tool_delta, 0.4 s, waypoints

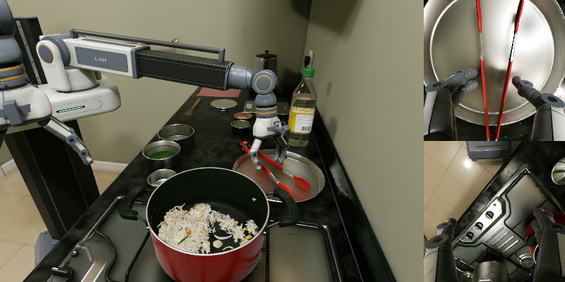R -308 242 359, 0 100 0, 84 0 55, 126, tips 0 -75 146, 12 74 147, -12 74 147. L 167 422 629, 10 98 -18, -88 0 -48, 58, tips 0 39 145, 12 -36 146, -12 -36 146. Camera 1318, -1 48 88, 100 2 0

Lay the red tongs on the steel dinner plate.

R500500500500500500500 L500500500500500500527t500513500i500485500m500485500
